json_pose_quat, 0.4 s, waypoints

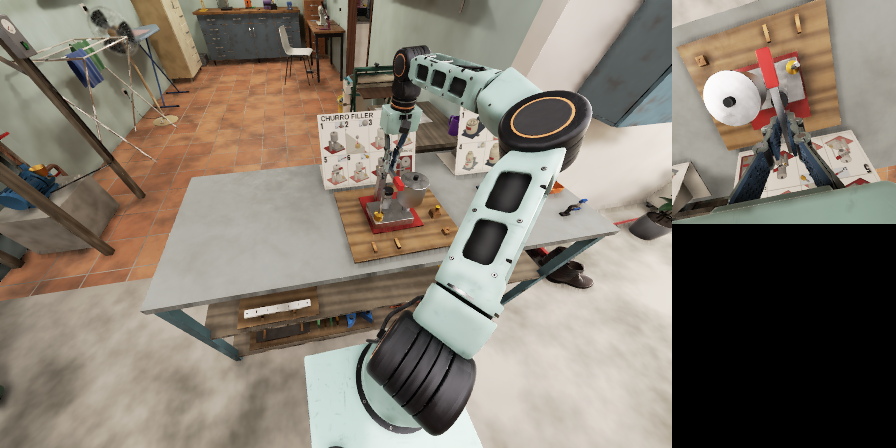R 588 -176 223, 0 0 -100, -1 100 0, 11. Base. Camera -3 121 655, 64 -12 -76, -19 -98 0
{"arm": {"position": [0.588, -0.176, 0.223], "rotation": [0.000, -0.007, 1.000, -0.001], "gripper": 0.011}, "base": [0.000, 0.000, 0.000]}

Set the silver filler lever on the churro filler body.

{"arm": {"position": [0.593, -0.180, 0.188], "gripper": 0.000}}
